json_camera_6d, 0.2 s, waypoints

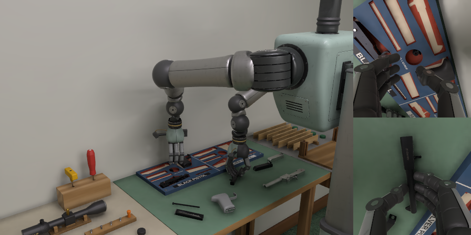R 266 244 1542, 1 95 32, -91 -13 40, 8, tips 0 -15 144, 23 11 146, 0 11 146, -23 11 146. L -8 177 1552, 0 94 33, -13 -33 94, 30, tips 0 17 145, 23 -31 146, 0 -31 146, -23 -30 146. Base. Camera 739, 0 -95 -32
{"right": {"position": [0.266, 0.244, 1.542], "rotation": [-0.423, 0.292, -0.858, -0.906, -0.128, 0.403], "gripper": 0.008, "thumb": [0.000, -0.015, 0.144], "index": [0.023, 0.011, 0.146], "middle": [0.000, 0.011, 0.146], "ring": [-0.023, 0.011, 0.146]}, "left": {"position": [-0.008, 0.177, 1.552], "rotation": [-0.992, 0.042, -0.123, -0.130, -0.329, 0.935], "gripper": 0.030, "thumb": [0.000, 0.017, 0.145], "index": [0.023, -0.031, 0.146], "middle": [0.000, -0.031, 0.146], "ring": [-0.023, -0.030, 0.146]}, "base": [0.000, 0.000, 0.000]}

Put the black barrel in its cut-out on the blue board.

{"right": {"position": [0.266, 0.239, 1.541], "rotation": [-0.423, 0.293, -0.857, -0.906, -0.128, 0.404], "gripper": 0.000, "thumb": [0.000, 0.010, 0.130], "index": [0.023, -0.002, 0.140], "middle": [0.000, -0.002, 0.140], "ring": [-0.023, -0.002, 0.140]}, "left": {"position": [-0.008, 0.178, 1.552], "rotation": [-0.992, 0.042, -0.123, -0.130, -0.329, 0.935], "gripper": 0.030, "thumb": [0.000, 0.016, 0.145], "index": [0.023, -0.031, 0.146], "middle": [0.000, -0.031, 0.146], "ring": [-0.023, -0.031, 0.146]}, "base": [0.000, 0.000, 0.000]}
